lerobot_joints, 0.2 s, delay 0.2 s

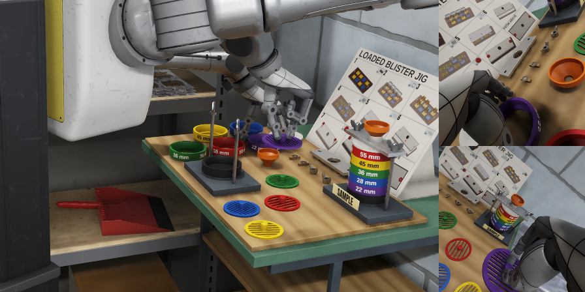R joints 91 59 -92 144 -124 95 -51, 415 -190 223, 0 0 -100, 92 -38 0, 1, tips 16 37 133, 17 61 135, 7 48 68, -11 46 60. L joints 50 31 -49 71 67 -53 -17, 761 133 38, 0 0 -100, -60 80 0, 104, tips 9 9 133, 25 -111 135, 7 -112 135, -11 -113 131. Torso joints 821. Base. Camera -668 -1013 685, 69 63 -34, 69 -72 6
{"right_j1.pos": 91.1, "right_j2.pos": 59.3, "right_j3.pos": -91.7, "right_j4.pos": 144.5, "right_j5.pos": -123.7, "right_j6.pos": 94.8, "right_j7.pos": -50.7, "right_grip.pos": 1, "right_thumb_x.pos": 16.4, "right_thumb_y.pos": 37.1, "right_thumb_z.pos": 133.3, "right_index_x.pos": 17.3, "right_index_y.pos": 61.1, "right_index_z.pos": 135.1, "right_middle_x.pos": 7.2, "right_middle_y.pos": 48.4, "right_middle_z.pos": 67.9, "right_ring_x.pos": -10.7, "right_ring_y.pos": 46.4, "right_ring_z.pos": 60.0, "left_j1.pos": 50.3, "left_j2.pos": 30.9, "left_j3.pos": -48.8, "left_j4.pos": 70.8, "left_j5.pos": 66.9, "left_j6.pos": -52.6, "left_j7.pos": -17.3, "left_grip.pos": 100, "left_thumb_x.pos": 8.9, "left_thumb_y.pos": 8.7, "left_thumb_z.pos": 133.3, "left_index_x.pos": 25.4, "left_index_y.pos": -111.5, "left_index_z.pos": 135.2, "left_middle_x.pos": 6.6, "left_middle_y.pos": -111.5, "left_middle_z.pos": 135.4, "left_ring_x.pos": -11.2, "left_ring_y.pos": -112.5, "left_ring_z.pos": 131.2, "t1.pos": 820.6, "forward.pos": 0.0, "left.pos": 0.0, "turn_left.pos": 0.0}

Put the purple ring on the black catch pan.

{"right_j1.pos": 91.1, "right_j2.pos": 59.3, "right_j3.pos": -91.7, "right_j4.pos": 144.5, "right_j5.pos": -123.7, "right_j6.pos": 94.8, "right_j7.pos": -50.7, "right_grip.pos": 0, "right_thumb_x.pos": 17.6, "right_thumb_y.pos": 52.5, "right_thumb_z.pos": 128.5, "right_index_x.pos": 19.6, "right_index_y.pos": 45.8, "right_index_z.pos": 129.2, "right_middle_x.pos": 7.1, "right_middle_y.pos": 47.9, "right_middle_z.pos": 68.3, "right_ring_x.pos": -10.7, "right_ring_y.pos": 46.2, "right_ring_z.pos": 60.2, "left_j1.pos": 50.1, "left_j2.pos": 30.9, "left_j3.pos": -48.9, "left_j4.pos": 70.9, "left_j5.pos": 66.7, "left_j6.pos": -52.4, "left_j7.pos": -17.3, "left_grip.pos": 99, "left_thumb_x.pos": 9.4, "left_thumb_y.pos": 6.8, "left_thumb_z.pos": 133.3, "left_index_x.pos": 24.8, "left_index_y.pos": -110.1, "left_index_z.pos": 135.3, "left_middle_x.pos": 6.6, "left_middle_y.pos": -109.9, "left_middle_z.pos": 135.4, "left_ring_x.pos": -11.2, "left_ring_y.pos": -111.0, "left_ring_z.pos": 131.2, "t1.pos": 820.6, "forward.pos": -0.1, "left.pos": -0.1, "turn_left.pos": 0.0}
